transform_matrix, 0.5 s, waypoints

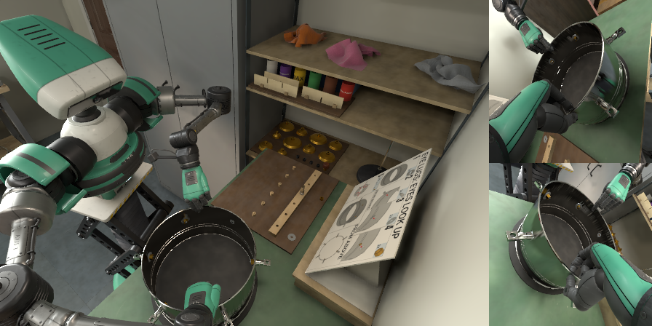R 503 -305 141, 12 6 -99, -46 89 0, 0, tips 17 39 106, 19 52 109, 6 45 62, -10 43 56, -22 42 51. L 361 -35 159, 15 8 -98, -46 89 0, 0, tips 15 -42 123, 17 -54 125, 6 -45 63, -10 -42 56, -22 -42 51. Base. Camera 664 -488 833, -23 70 -68, 95 32 0
right matrix: -0.877 -0.464 0.121 0.503 -0.461 0.886 0.060 -0.305 -0.135 -0.003 -0.991 0.141; gripper: 0.000; thumb: 0.017 0.039 0.106; index: 0.019 0.052 0.109; middle: 0.006 0.045 0.062; ring: -0.010 0.043 0.056; little: -0.022 0.042 0.051
left matrix: -0.875 -0.459 0.153 0.361 -0.451 0.888 0.084 -0.035 -0.174 0.004 -0.985 0.159; gripper: 0.000; thumb: 0.015 -0.042 0.123; index: 0.017 -0.054 0.125; middle: 0.006 -0.045 0.063; ring: -0.010 -0.042 0.056; little: -0.022 -0.042 0.051
base: 0.000 0.000 0.000

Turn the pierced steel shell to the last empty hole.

right matrix: -0.886 -0.448 0.121 0.502 -0.444 0.894 0.055 -0.306 -0.133 -0.005 -0.991 0.137; thumb: 0.017 0.037 0.106; index: 0.019 0.052 0.110; ring: -0.010 0.042 0.056; little: -0.021 0.042 0.051
left matrix: -0.880 -0.447 0.158 0.360 -0.439 0.894 0.086 -0.036 -0.180 0.006 -0.984 0.157; thumb: 0.015 -0.041 0.123; index: 0.016 -0.055 0.125; ring: -0.010 -0.041 0.056; little: -0.021 -0.041 0.052
